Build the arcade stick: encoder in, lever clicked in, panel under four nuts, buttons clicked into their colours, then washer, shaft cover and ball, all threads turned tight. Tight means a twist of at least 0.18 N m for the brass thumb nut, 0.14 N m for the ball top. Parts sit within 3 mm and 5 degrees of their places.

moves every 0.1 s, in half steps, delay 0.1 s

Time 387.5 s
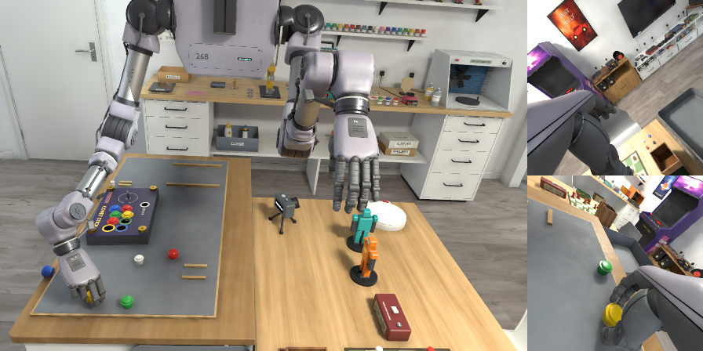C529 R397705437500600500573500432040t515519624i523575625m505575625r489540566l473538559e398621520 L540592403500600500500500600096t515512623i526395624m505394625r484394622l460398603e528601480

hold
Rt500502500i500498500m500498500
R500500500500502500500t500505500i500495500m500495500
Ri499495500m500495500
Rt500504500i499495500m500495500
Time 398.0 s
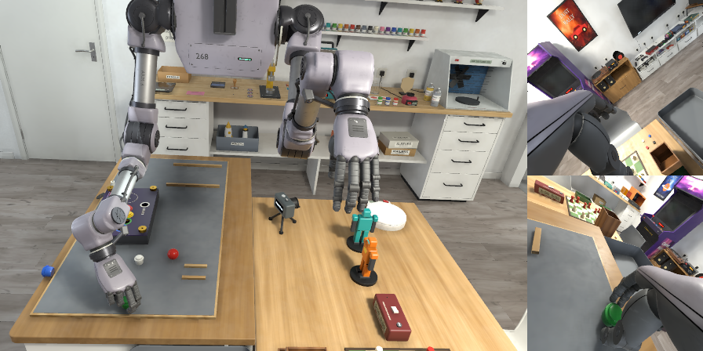C529 R421705433500600501573500432041t515519625i523575626m505575625r489540566l473538559e415623519 L540591403500600500500500600096t515512623i526395624m505394625r484394622l460398603e528601480

hold
Rt500503500i500497500m500498500
Rt500506500i499494500m500495500
Rt500506500i499494500
Rt500505500i499494500m500495500
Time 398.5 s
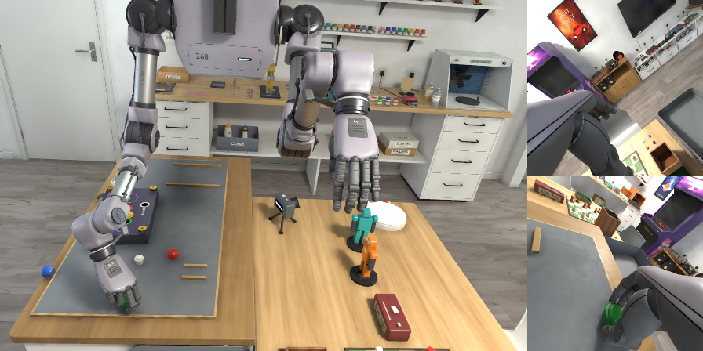C529 R421705433500600501573500432033t515523625i523570626m505572625r489540566l473538559e415623519 L540592403500600500500500600096t515512623i526395624m505394625r484394622l460398603e528601480

Rt500505500i499494500m500495500
Rt500505500i499494500m500495500
Rt500500499i500499499m500495500
Rt501503499i500496499m500499500
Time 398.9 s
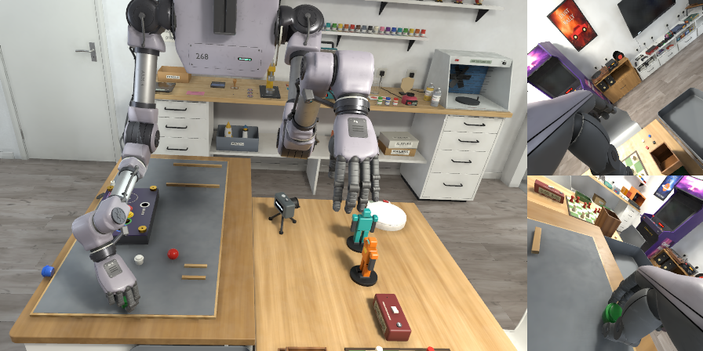C529 R421705433500600501573500432026t514525625i522566626m505566626r489540566l473538559e415623519 L540591403500600500500500600096t515512623i526395624m505394625r484394622l460398603e528601480

Rt501509498i500494499m500499499r500500499
R500498500t501514497i499492498m500497498r500500497l500500497
R500480500t501516497i499491498m500495498
R497460508r500500497
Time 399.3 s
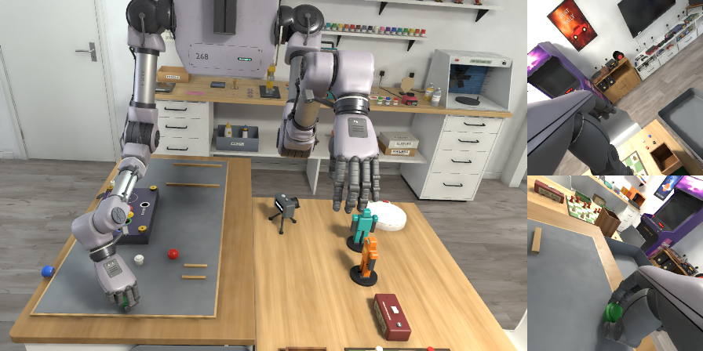C529 R421703433500600500573500432023t514527624i522565626m505566625r489540563l473538557e415623520 L540592403500600500500500600096t515512623i526395624m505394625r484394622l460398603e528601480

R489454539m500495498r500500497l500500498
R478456571498498499500t502513496i499491497l500500498
R473470592r500500497l500500498
R471476600499496497500
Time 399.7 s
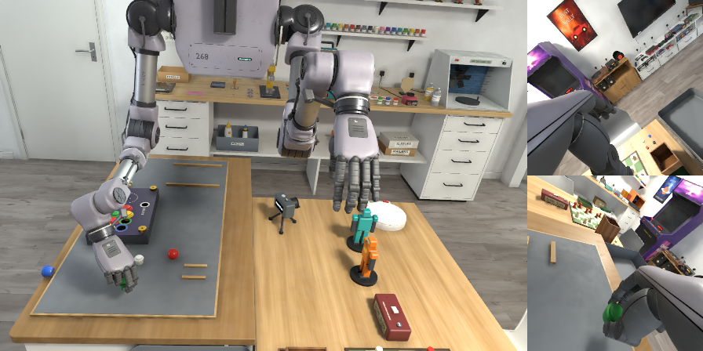C529 R417694445500600499574500432023t514528624i522565626m505566625r489540560l473538554e411626537 L540592403500600500500500600096t515512623i526395624m505394625r484394622l460398603e528601480

R469482604r500501497l500501498
R469482599
R471482600501498498500
R470482602501496498500r500501499l500501498
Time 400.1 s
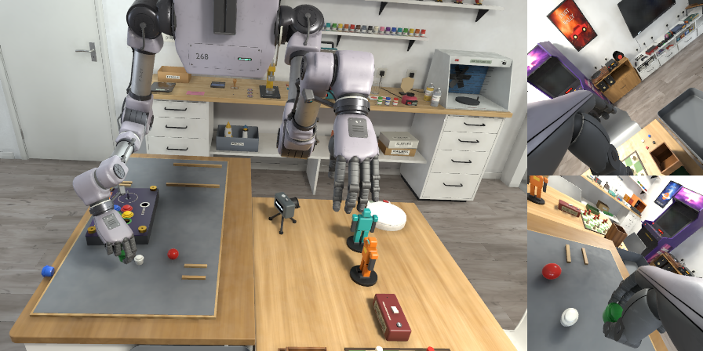C529 R411690467501600499575498434023t514528624i522565626m505566625r488541557l473539553e399621559 L540591403500600500500500600096t515512623i526395624m505394625r484394622l460398603e528601480

R470482602499496497500
R471482600
R471488600501498498500
R471496600501496498500r500501499l500501500
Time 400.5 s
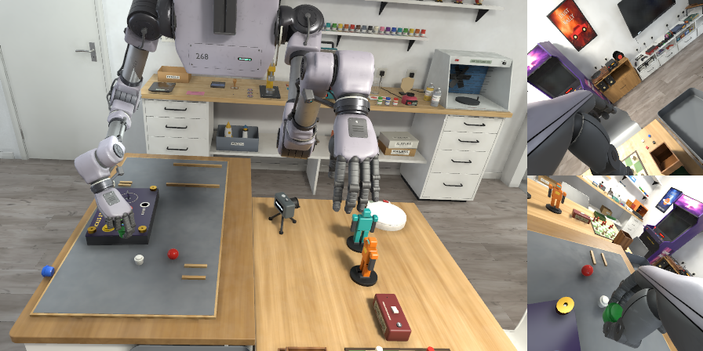C529 R404686489502600498576497435023t514528624i522565626m505566625r488542557l472540551e383608579 L540592403500600500500500600096t515512623i526395624m505394625r484394622l460398603e528601480

R469508597498496499500
R470516595
R476520576501498498500
R485518550
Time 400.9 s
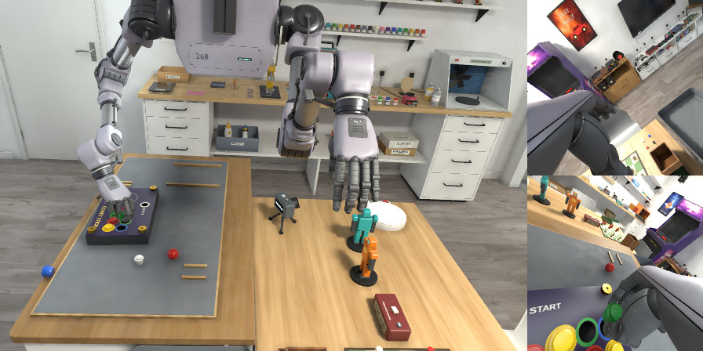C529 R398688509503600498577496437023t514528624i522565626m505566625r488543556l472540551e372593588 L540592403500600500500500600096t515512623i526395624m505394625r484394622l460398603e528601480

R494512525
hold
R500502500
hold
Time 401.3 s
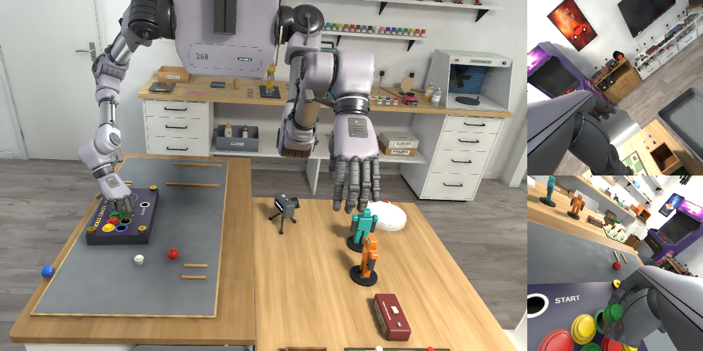C529 R397690512503600498578496437023t514528624i522565626m505566625r488543556l472540551e371592589 L540591403500600500500500600096t515512623i526395624m505394625r484394622l460398603e528601480

hold
hold
R500510500499500502500
R500520500497500501500
R502520501
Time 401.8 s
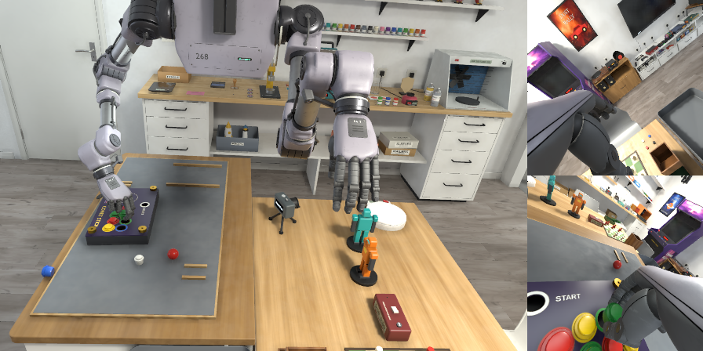C529 R397692512503600497578496437023t514528624i522565626m505566625r488543556l472540551e372593589 L540592403500600500500500600096t515512623i526395624m505394625r484394622l460398603e528601480

R500516500
R500510500
hold
hold
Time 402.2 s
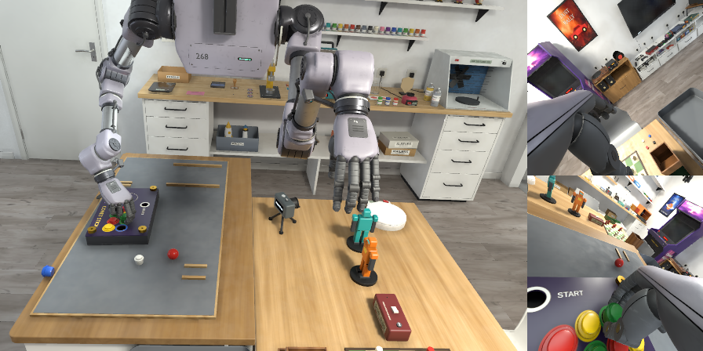C529 R397695512503600497578496437023t514528624i522565626m505566625r488543556l472540551e375595589 L540592403500600500500500600096t515512623i526395624m505394625r484394622l460398603e528601480

hold
Rt502507499i500496499m500497499
Rt500499500i500499500m500499500
Ri500501500m500501500
hold
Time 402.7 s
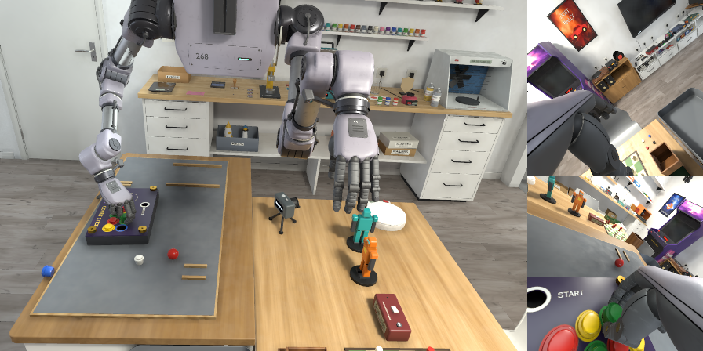C529 R397695512503600497578496437025t514526624i522566626m505566625r488543556l472540551e375595589 L540592403500600500500500600096t515512623i526395624m505394625r484394622l460398603e528601480

Rt500500499i500501500m500502500
Rt500499500i500501500
Rt500495500i501505500m500505500
Rt500493500i501509499m500507500r500498505l500498504
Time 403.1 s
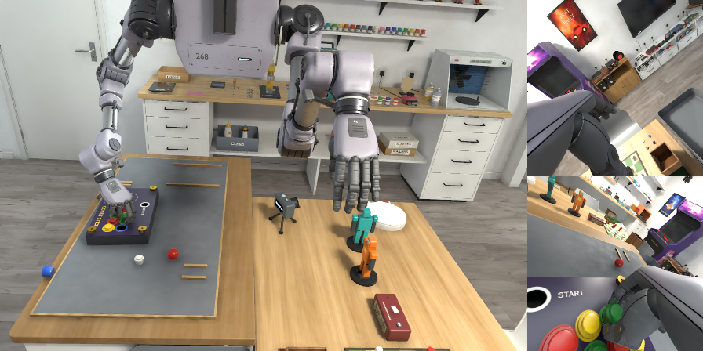C529 R397695512503600497578496437028t514525624i522567626m505568625r488543556l472540551e375595589 L540592403500600500500500600096t515512623i526395624m505394625r484394622l460398603e528601480

Rt501495500i501507499r500497506l500499504
Ri500503500r500497507l500499504
Rr500499505l500499504
Rr500500504l500499504
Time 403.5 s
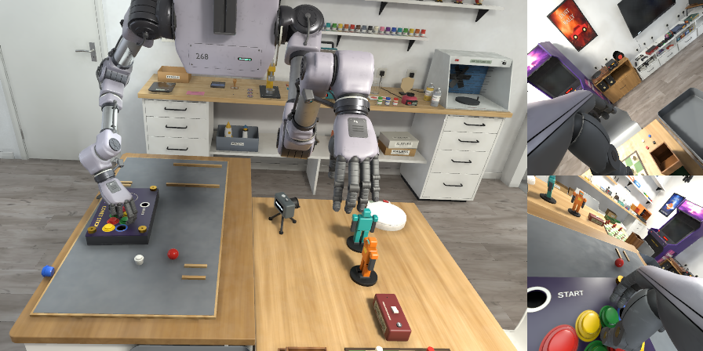C529 R397695512503600497578496437041t515519624i523575625m505574625r489540562l473539555e375595589 L540592403500600500500500600096t515512623i526395624m505394625r484394622l460398603e528601480

R500496500l500499503
R500490500
R500484500
R500482500
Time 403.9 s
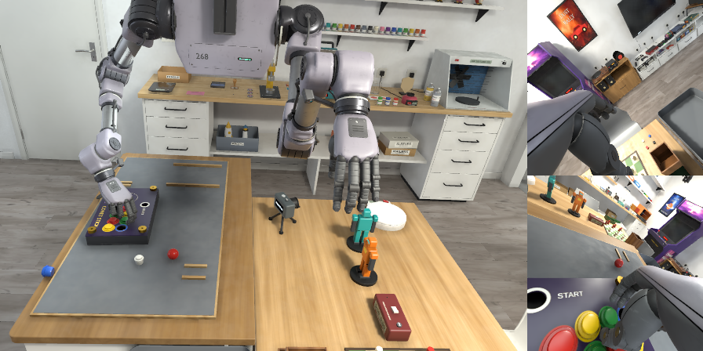C529 R397693512503600497578496437041t515519624i523575625m505575625r489540566l473538559e374594589 L540592403500600500500500600096t515512623i526395624m505394625r484394622l460398603e528601480

R500488500
R500494500
hold
hold
